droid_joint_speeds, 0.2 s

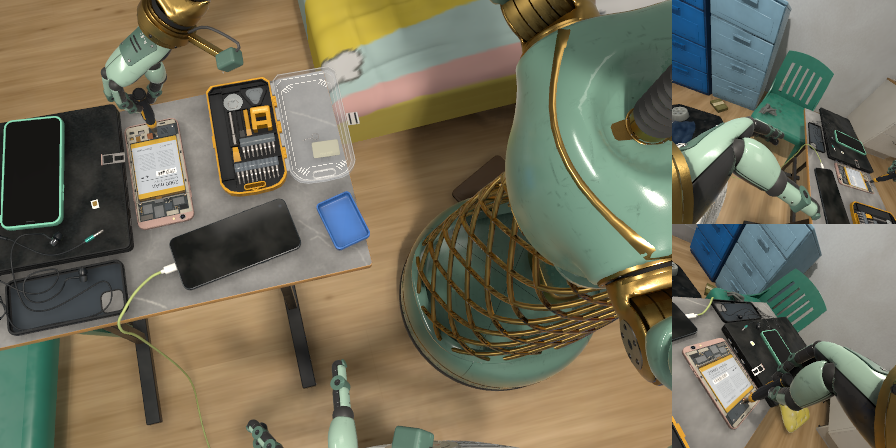R joints 128 37 32 77 -61 -27 11, 542 -237 112, 11 0 -99, 97 22 10, 5, tips 13 30 104, 19 49 105, 5 47 105. L joints 170 22 -14 119 -109 30 150, 425 166 212, 19 -87 -45, -88 -35 32, 81, tips 13 10 103, 18 -89 104, 3 -89 105. Torso joints 419. Camera 398 200 853, -7 -29 -95, -97 22 0

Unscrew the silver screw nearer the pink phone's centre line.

[-0.77, 0.40, 1.25, -0.75, 0.76, -0.83, -2.32, 1.00, 0.000, 0.000, 0.000, 0.000, 0.000, 0.000, 0.000, 0.000, 0.000, 0.01, 0.00, 0.00, 0.01, 0.00, 0.00, 0.00, 0.00, 0.000, 0.000, 0.000, 0.000, 0.000, 0.000, 0.000, 0.000, 0.000, 0.000]
